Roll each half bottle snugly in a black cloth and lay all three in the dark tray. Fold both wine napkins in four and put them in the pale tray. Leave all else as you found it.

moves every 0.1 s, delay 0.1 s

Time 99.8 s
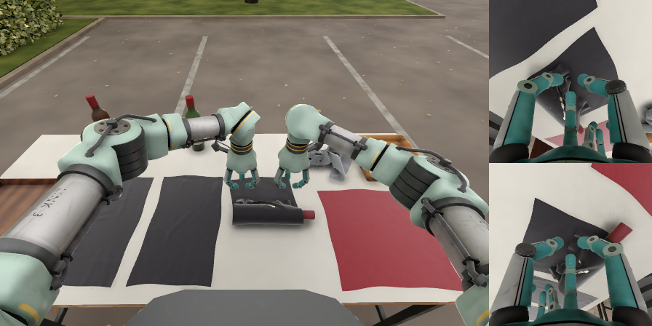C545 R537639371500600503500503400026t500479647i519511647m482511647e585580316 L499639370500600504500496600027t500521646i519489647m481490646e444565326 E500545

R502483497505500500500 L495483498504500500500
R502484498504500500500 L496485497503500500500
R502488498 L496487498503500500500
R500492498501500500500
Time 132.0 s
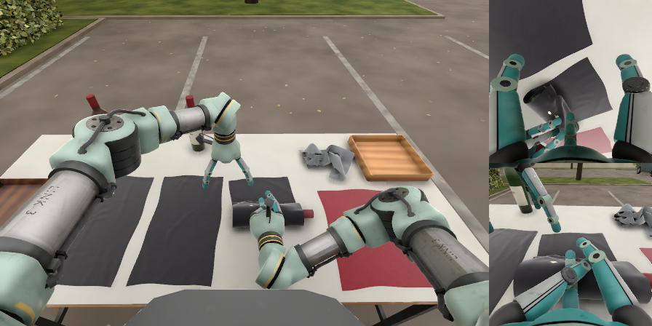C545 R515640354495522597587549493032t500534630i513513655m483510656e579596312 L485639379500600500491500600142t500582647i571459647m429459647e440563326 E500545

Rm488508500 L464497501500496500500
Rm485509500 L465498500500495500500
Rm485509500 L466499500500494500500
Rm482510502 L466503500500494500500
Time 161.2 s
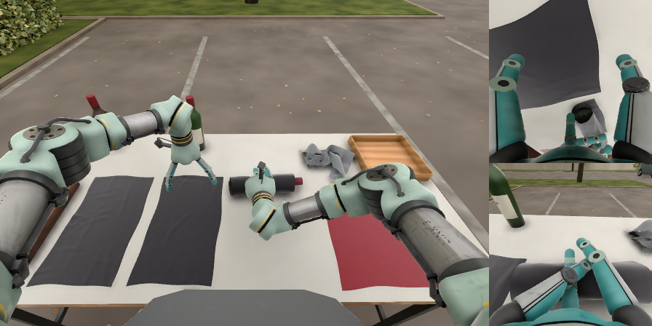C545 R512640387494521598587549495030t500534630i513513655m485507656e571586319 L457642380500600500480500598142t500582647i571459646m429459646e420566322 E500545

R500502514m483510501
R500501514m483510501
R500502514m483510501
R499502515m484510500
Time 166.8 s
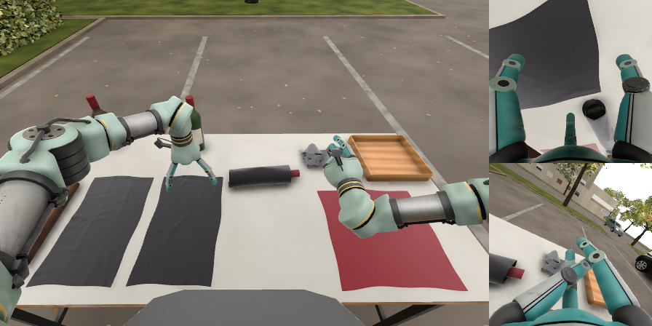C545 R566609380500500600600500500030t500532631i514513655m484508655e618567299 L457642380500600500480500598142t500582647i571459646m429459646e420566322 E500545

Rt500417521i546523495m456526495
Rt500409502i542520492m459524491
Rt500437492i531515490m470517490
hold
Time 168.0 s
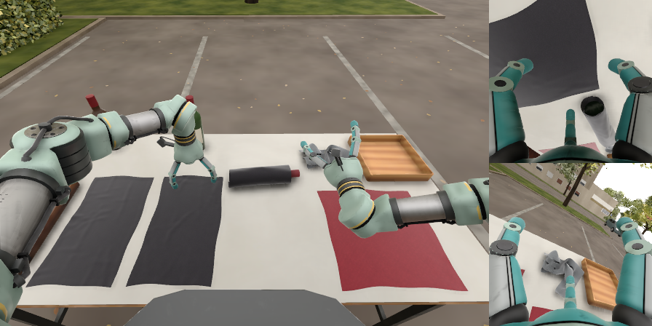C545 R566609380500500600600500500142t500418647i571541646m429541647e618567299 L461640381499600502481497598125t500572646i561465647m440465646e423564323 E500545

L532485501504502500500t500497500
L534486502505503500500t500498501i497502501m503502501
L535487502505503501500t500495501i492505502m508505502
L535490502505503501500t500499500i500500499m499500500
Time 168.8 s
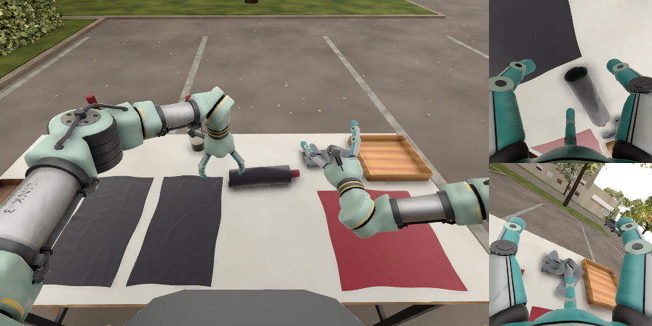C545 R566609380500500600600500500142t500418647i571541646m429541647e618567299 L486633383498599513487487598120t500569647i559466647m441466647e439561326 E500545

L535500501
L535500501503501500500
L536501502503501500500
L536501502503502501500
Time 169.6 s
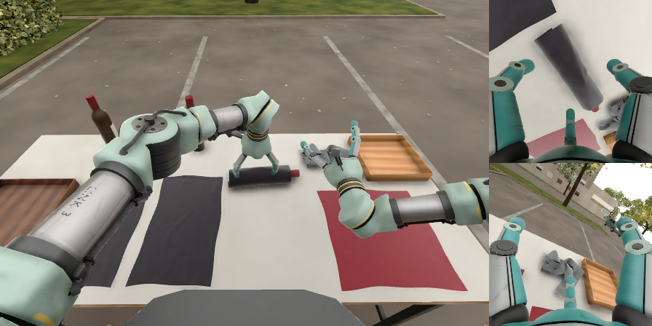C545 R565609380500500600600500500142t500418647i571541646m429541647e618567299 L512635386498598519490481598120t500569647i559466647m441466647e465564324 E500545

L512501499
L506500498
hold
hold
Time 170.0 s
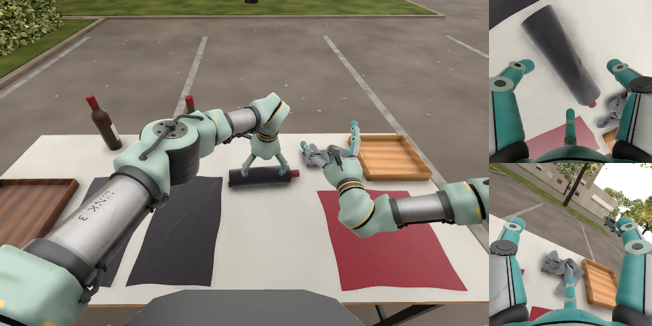C545 R565609380500500600600500500142t500418647i571541646m429541647e618567299 L516636386498598520491480597120t500569647i559466647m441466647e470564323 E500545

hold
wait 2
L497498497
L496498497
hold
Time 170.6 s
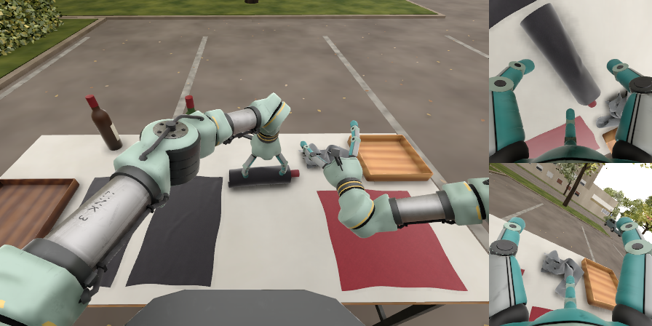C545 R565609380500500600600500500142t500418647i571541646m429541647e618567299 L516636386498598521491479597120t500569647i559466647m441466647e469564323 E500545

hold
hold
L499498497
R499502499e498504502 L499501497e504506499
R499509499e498511502 L499508497e504513499
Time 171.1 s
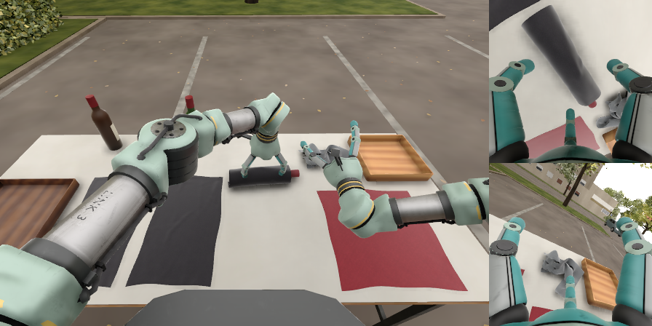C545 R565609380500499600600500500142t500418647i571541646m429541647e618567299 L516635386498598521491479597120t500569647i559466647m441466647e469564323 E500545

R499518499e498521502 L498518498e504523498
R499525499e498527501 L498526498e505530498
R499529499e497531501 L498530498e506532497
R499528499e497529502 L499528498e507530497
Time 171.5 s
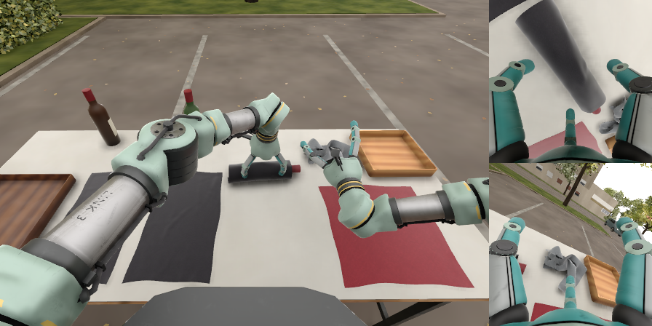C545 R566610380500500600600500500142t500418647i571541646m429541647e618568299 L516636386498598520491480597120t500569647i559466647m441466647e469565323 E500545

R499525499e497527502 L499525498e506527498
R499521498e499524502 L499520498e504525499
R499513498e500517501 L498512498e502519500
hold
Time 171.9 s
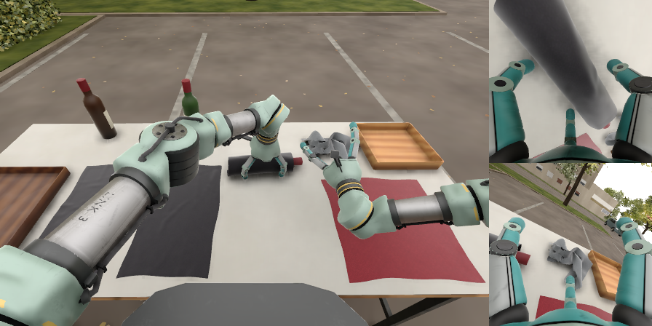C545 R565610380500500600600500500142t500418647i571541646m429541647e618568299 L516636386498598520491479597120t500569647i559466647m441466647e469565323 E500545

hold
hold
hold
hold
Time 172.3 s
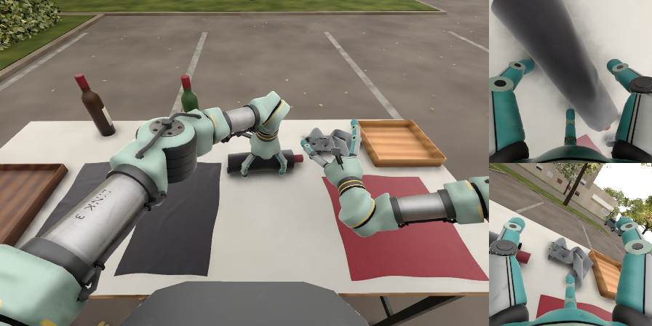C545 R566609380500499600600500500142t500418647i571541646m429541647e618567299 L516635386498598521491479597120t500569647i559466647m441466647e469564323 E500545

hold
L499501498t500492500i495502500m504503500
L499502499
L499503499t500494500i495503500m504503500
L499503499t500499500i496503500m504502500
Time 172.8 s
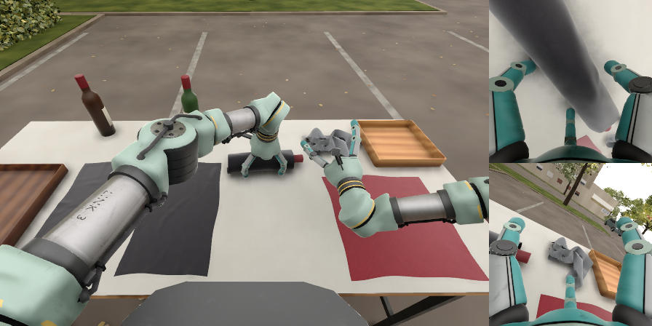C545 R566609380500500600600500500142t500418647i571541646m429541647e618567299 L516635386498598520491479597111t500562647i555468646m444468647e470565323 E500545

L499503499m504502500
L499503499t500499500i498501500
Lt500502500i498501500
Lt500496500i492504500m507504500
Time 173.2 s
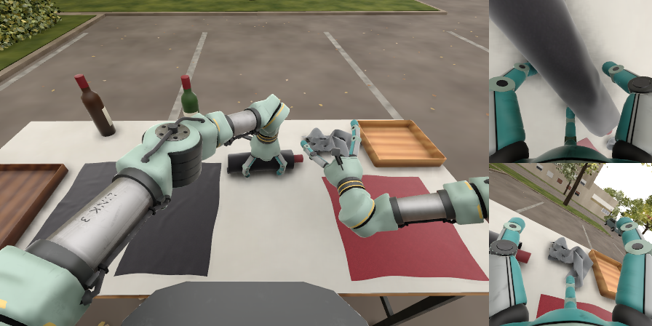C545 R566609380500500600600500500142t500418647i571541646m429541647e618567299 L516637387498598520491479597105t500561647i552470646m448470647e471566322 E500545

Lt500498500i500500501m501500500
Lt500498500i502499500m499499500
Lm497498500
Lt500497500i497502500m504503500
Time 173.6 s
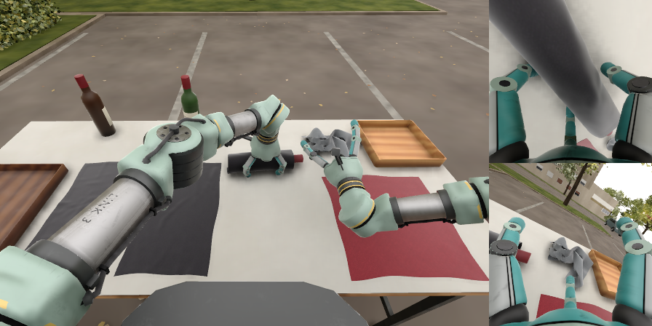C545 R566609380500500600600500500142t500418647i571541646m429541647e618567299 L516637387498598520491479597102t500559647i551471647m449471647e471566322 E500545

Lt500488500i490506500m510506500
Lt500487500i490506500m510506500
Li490506500m510506500
Li490506500m510506500
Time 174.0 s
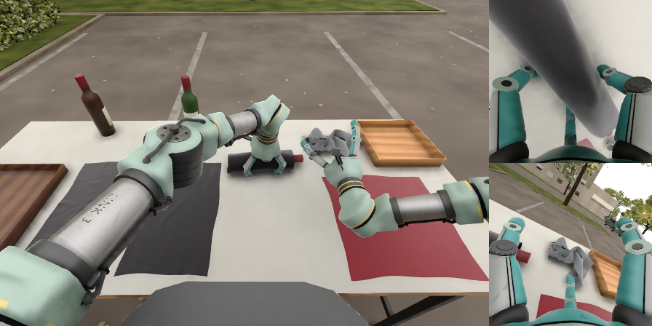C545 R566609380500500600600500500142t500418647i571541646m429541647e618567299 L516637387498598521491479597082t500549647i543475647m458476647e471566322 E500545

Lt500494500i490506500m510506500
Lt500489500i490506500m510506500
Lt500496499i497503499m503503499
Lt500488498i489508497m510508497
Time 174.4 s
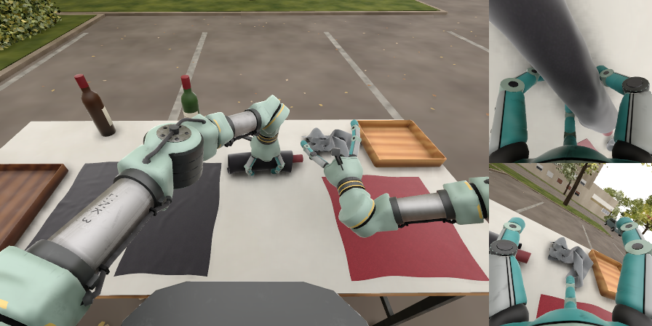C545 R565609380500500600600500500142t500418647i571541646m429541647e618567299 L516637387498598520491479597071t500549647i535477647m466478647e471566322 E500545

Lt500482496i482513493m517513493
Lt500480496i481514493m519514493
L499497498501500499500t500479496i484514494
Lm512513495
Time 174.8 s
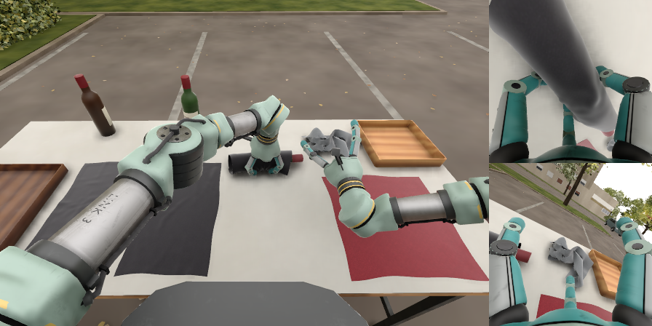C545 R565609379500500600600500500142t500418647i571541646m429541647e618567299 L516638386498598520491480597059t500549647i525478644m476479644e471566322 E500545

Lt500478496i490514496
hold
Lt500477496i491514496m509513496
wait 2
Li491515495m509514495
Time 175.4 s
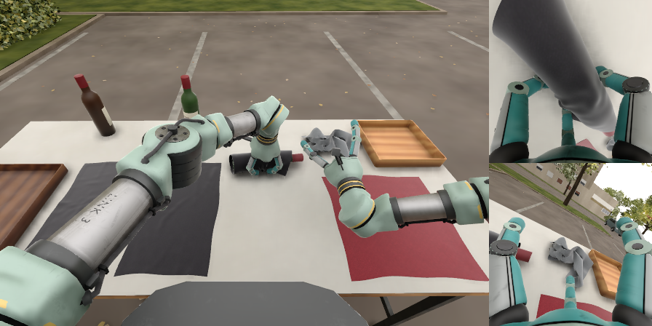C545 R565609379500500600600500500142t500418647i571541646m429541647e618567299 L516638387498598521491479597056t500548647i521478644m480479644e470566322 E500545

hold
L498494497
hold
hold
Lt500477495
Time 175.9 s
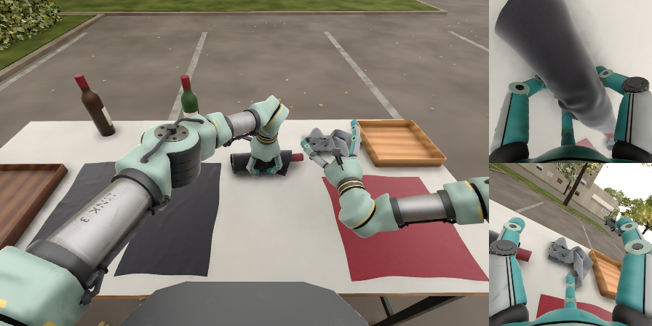C545 R566609379500500600600500500142t500418647i571541646m429541647e618567299 L516637386498598521491479597055t500548647i520478644m481479644e470566322 E500545

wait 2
L499491497
L499485497
L499477497
L498470496
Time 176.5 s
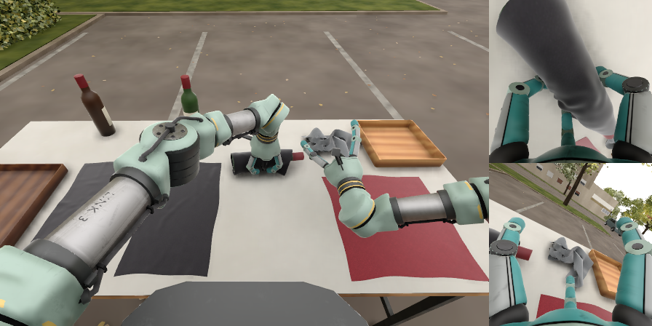C545 R565609379500500600600500500142t500418647i571541646m429541647e618567299 L516635386498598521491479597054t500548647i520478644m481479644e469563323 E500545

L497465493500501500500
L495462491
L488462488500502500500
L482463485500502500500
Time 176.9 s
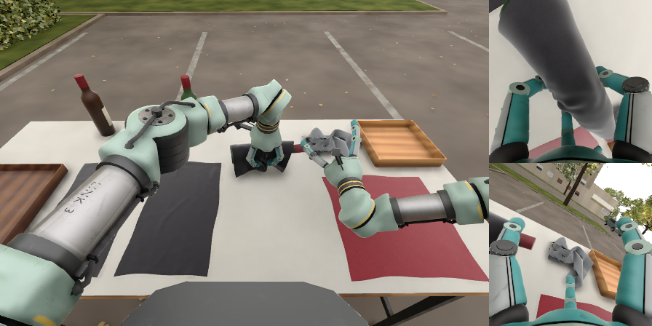C545 R565609379500500600600500500142t500418647i571541646m429541647e618567299 L516624385498598521492479597053t500548647i520478644m482479644e462555325 E500545

L474465482500503500500
L470467480500503500500t500477496
L467471480500503501500
R499498499 L466475480
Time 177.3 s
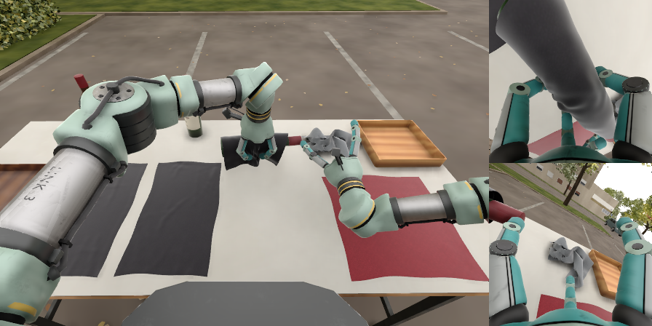C545 R565609379500500600600500500142t500418647i571541646m429541647e618567299 L507612379499598521495479598052t500547647i518478643m482480644e447547326 E500545

L466481483500502500500
L467486485
L467489486499502500500
L466490487
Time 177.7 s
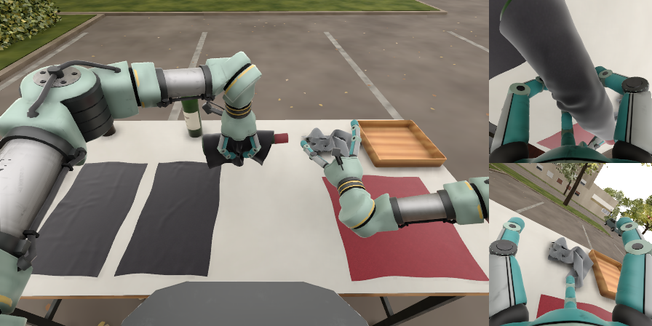C545 R566609380500500600600500500142t500418647i571541646m429541647e618567299 L495607373500598521497479598052t500547647i518478643m482480644e432543325 E500545

L464491487
L463492488500501500500
L461493488
L460493489
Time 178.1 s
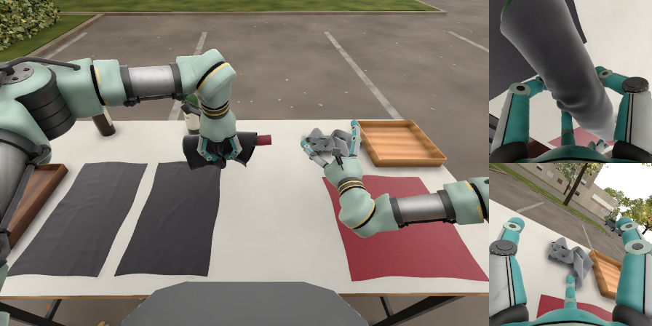C545 R566609380500500600600500500142t500418647i571541646m429541647e618567299 L482605369500598521499479598052t500547647i518478643m482480644e419541322 E500545

L459493489500501500500
L459494490
L462495492500501501500
L467496493
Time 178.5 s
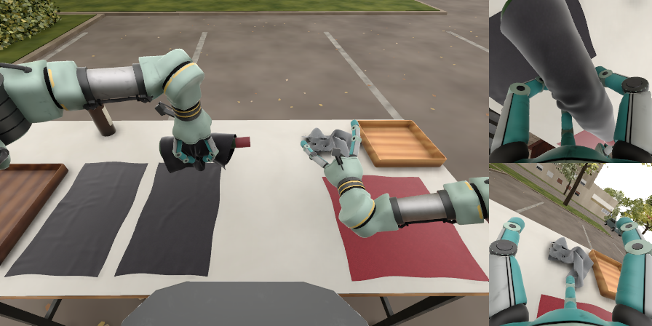C545 R566609380500500600600500500142t500418647i571541646m429541647e618567299 L468604366500598521500479598052t500547647i518478643m482480644e406540316 E500545

L474496494
L481496495
L489496497
hold
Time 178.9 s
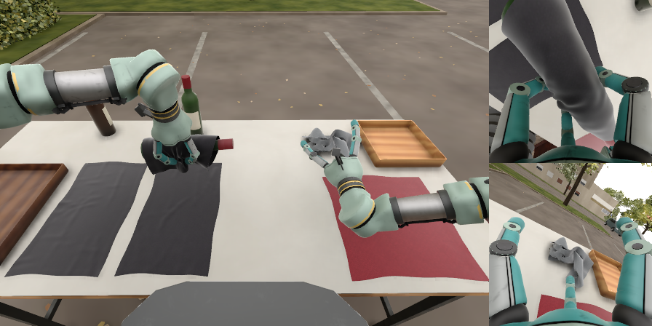C545 R566609380500500600600500500142t500418647i571541646m429541647e618567299 L459604365500598520501480598052t500547647i518478643m482480644e400540313 E500545

hold
L501496498501501500500
hold
hold
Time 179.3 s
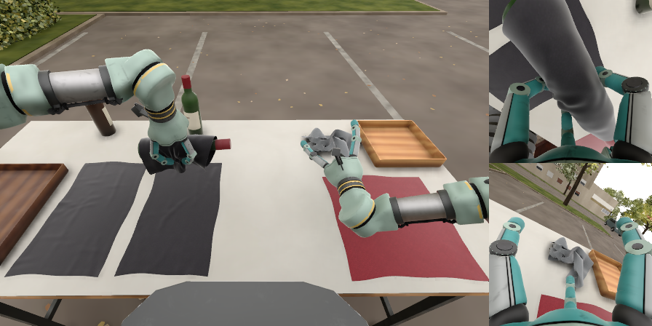C545 R566609380500500600600500500142t500418647i571541646m429541647e618567299 L458604365500598521501479598052t500547647i518478643m483480644e400540313 E500545

hold
L499497499
hold
B500501500
B500502500
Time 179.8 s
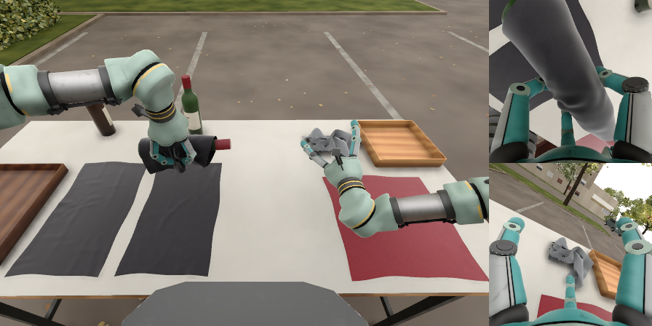C545 R566609380500500600600500500142t500418647i571541646m429541647e618567299 L458604365500598521501479598052t500547647i518478643m483480644e399540313 E500545

B500503500
B500504500
B500505500
B500505500
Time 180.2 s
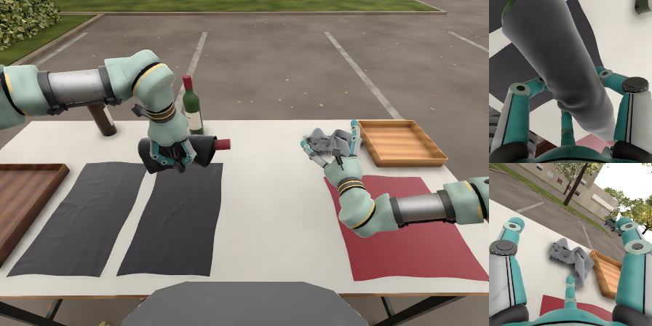C545 R566609380500500600600500500142t500418647i571541646m429541647e618567299 L458604365500598521501479598052t500547647i518478643m483480644e399540313 E500545

B500506500
B500507500
B500507500
B500507500
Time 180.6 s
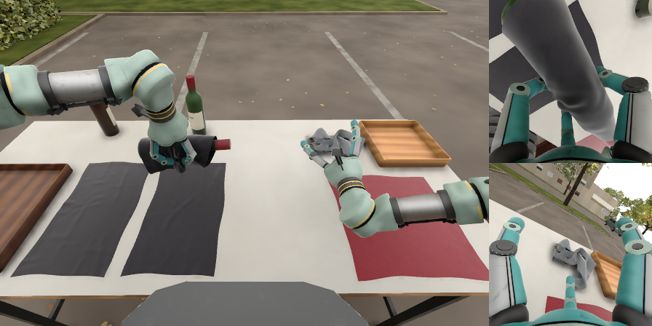C545 R566609380500500600600500500142t500418647i571541646m429541647e618567299 L458604365500598521501479598052t500547647i518478643m483480644e400540313 E500545

B500508500
B501509500
B501509500
B500510500
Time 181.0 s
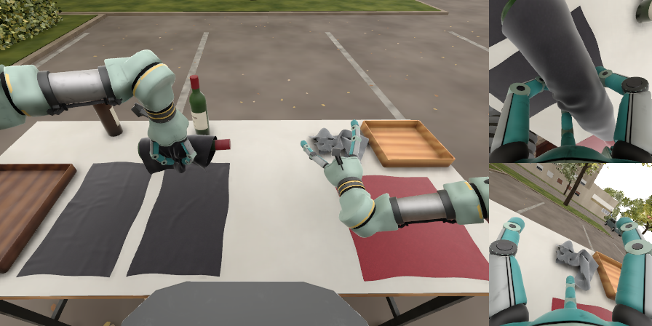C545 R566609380500500600600500500142t500418647i571541646m429541647e618567299 L458604365500598521501479598052t500547647i518478643m483480644e400540313 E500545

B500510500
B500510500
B500511500
B500511500
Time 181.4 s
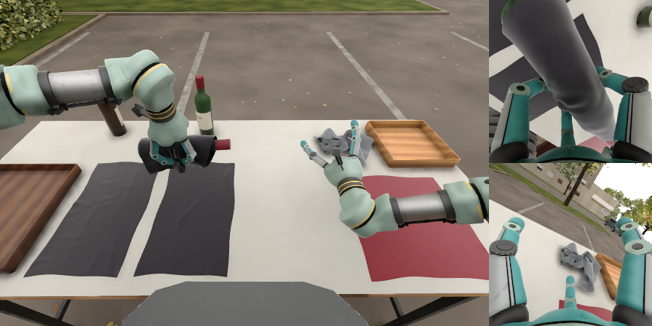C545 R566609380500500600600500500142t500418647i571541646m429541647e618567299 L458604365500598521501479598052t500547647i518478643m483480644e399540313 E500545

B500511500
B500511500
B500511500
B500511500
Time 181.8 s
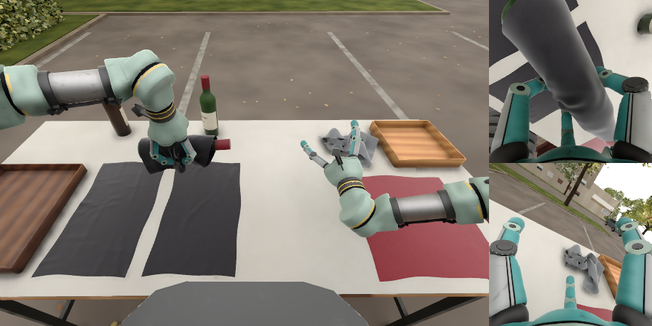C545 R566609380500500600600500500142t500418647i571541646m429541647e618567299 L458604365500598521501479598052t500547647i518478643m483480644e400540313 E500545

B500511500
B501511500
B501511500
B500510500
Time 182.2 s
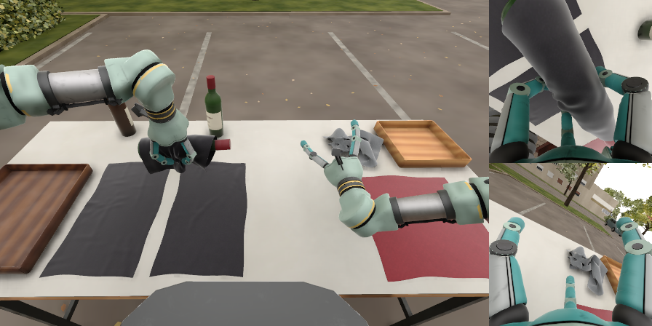C545 R566609380500500600600500500142t500418647i571541646m429541647e618567299 L458604365500598521501479598052t500547647i518478643m483480644e400540313 E500545

B500510500
B500510500
B500509500
B500508500
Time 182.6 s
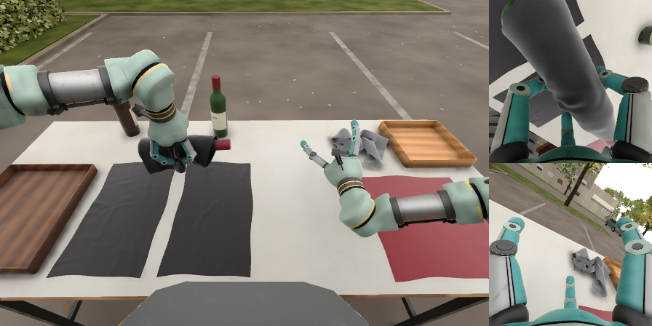C545 R566609380500500600600500500142t500418647i571541646m429541647e619567299 L458604365500598521501479598052t500547647i518478643m483480644e400540313 E500545

B500508500
B500508500
B500508500
B500507500
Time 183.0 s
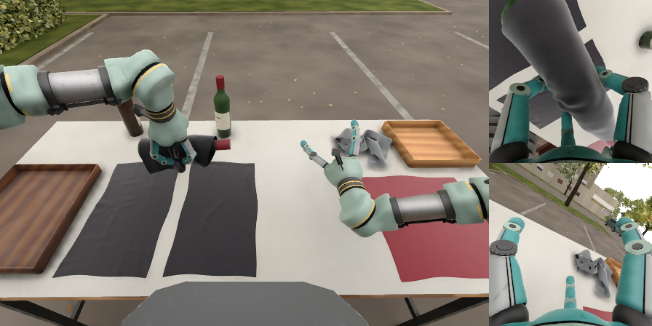C545 R566609380500500600600500500142t500418647i571541646m429541647e618567299 L458604365500598521501479598052t500547647i518478643m483480644e400540313 E500545

B500506500
L501496498 B500505500
B500504500
B501503500
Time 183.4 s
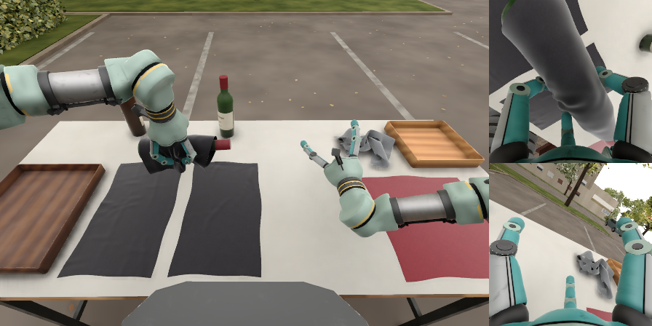C545 R566609380500500600600500500142t500418647i571541646m429541647e619567299 L458604365500598521501479598052t500547647i518478643m483480644e400540313 E500545

B501503500
hold
B500502500
hold
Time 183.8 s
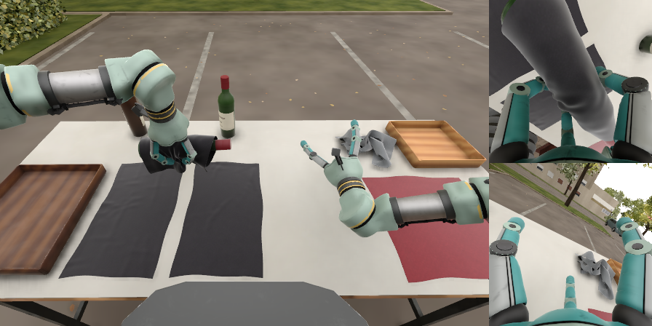C545 R566609380500500600600500500142t500418647i571541646m429541647e618567299 L458604365500598521501479598052t500547647i518478643m483480644e400540313 E500545

hold
B500501500
B500503500
B500505500
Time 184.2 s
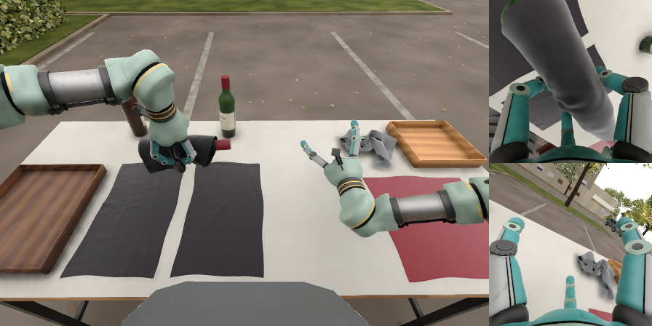C545 R566609380500500600600500500142t500418647i571541646m429541647e618567299 L458604365500598521501479598052t500547647i518478643m483480644e399540313 E500545

B500506500
B500507500
B500508500
Li494515496 B500508500
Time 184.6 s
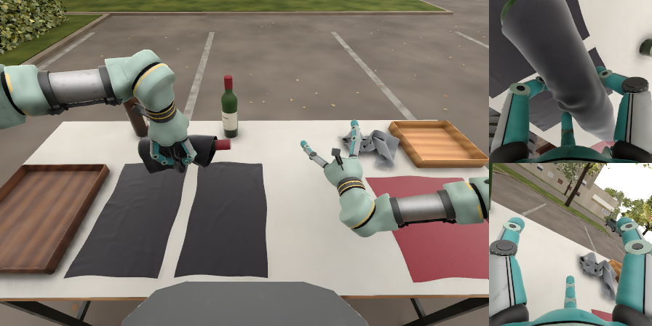C545 R566609380500500600600500500142t500418647i571541646m429541647e618567299 L458604365500598521501479598052t500547647i518478643m483480644e400540313 E500545

B500509500
B500510500
B500510500
B500510500
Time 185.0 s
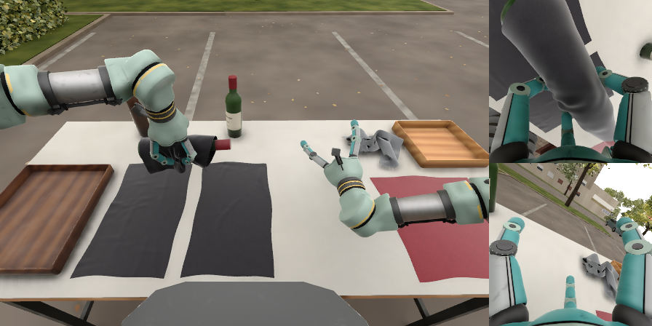C545 R566609380500500600600500500142t500418647i571541646m429541647e618567299 L458604365500598521501479598052t500547647i518478644m483480644e400540313 E500545

B500511500
B500511500
B500510500
B500510500
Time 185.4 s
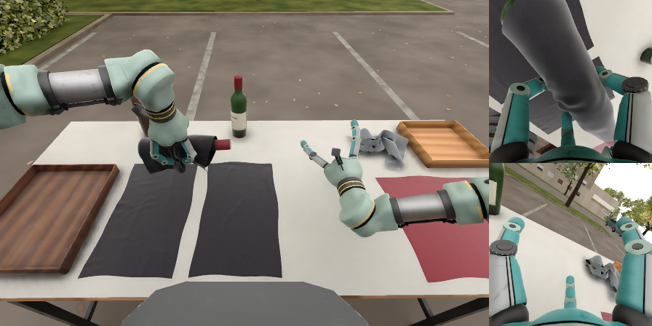C545 R566609380500500600600500500142t500418647i571541646m429541647e619567299 L458604365500598521501479598052t500547647i518478644m483480644e400540313 E500545

B500509500
B501508500
B501507500
B500506500
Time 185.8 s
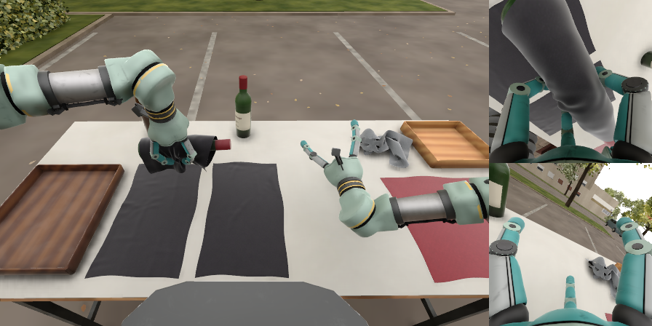C545 R566609380500500600600500500142t500418647i571541646m429541647e619567299 L458604365500598521501479598052t500547647i518478644m483480644e400540313 E500545

B500505500
B500504500
hold
Lt500477495
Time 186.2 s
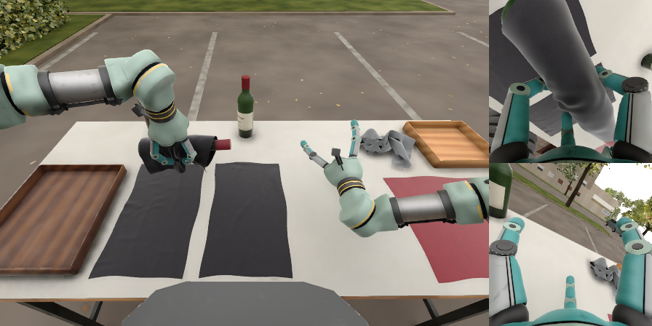C545 R566609380500500600600500500142t500418647i571541646m429541647e619567299 L458604365500598521501479598052t500547647i518478644m483480644e400540313 E500545

B500501501
B500502500
B500504500
B500505500
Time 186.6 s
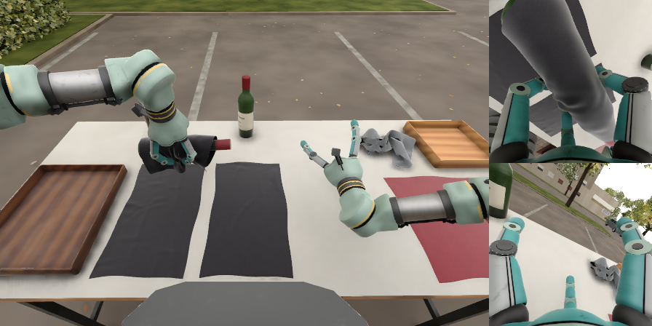C545 R566609380500500600600500500142t500418647i571541646m429541647e618567299 L458604365500598521501479598052t500547647i518478644m483480644e399540313 E500545

B500506500
B500508500
B500509500
B500509500
